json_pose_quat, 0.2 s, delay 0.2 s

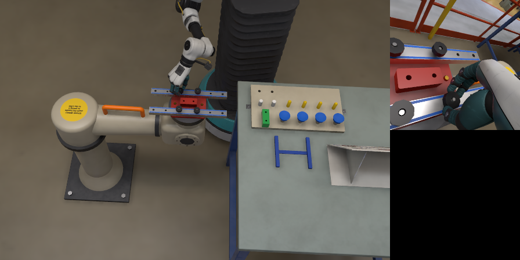R 387 -433 910, 1 1 -100, 65 -76 0, 22, tips 17 30 124, 24 67 125, 6 67 125, -10 43 56, -22 42 51. Base. Camera 1456 -541 2524, -47 8 -88, 13 99 2
{"arm": {"position": [0.387, -0.433, 0.910], "rotation": [0.004, -0.939, -0.345, -0.006], "gripper": 0.022, "thumb": [0.017, 0.030, 0.124], "index": [0.024, 0.067, 0.125], "middle": [0.006, 0.067, 0.125], "ring": [-0.010, 0.043, 0.056], "little": [-0.022, 0.042, 0.051]}, "base": [0.000, 0.000, 0.000]}

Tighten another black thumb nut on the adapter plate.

{"arm": {"position": [0.387, -0.433, 0.909], "rotation": [0.000, -0.997, 0.080, 0.001], "gripper": 0.007, "thumb": [0.017, 0.040, 0.121], "index": [0.023, 0.059, 0.123], "middle": [0.006, 0.060, 0.122]}}
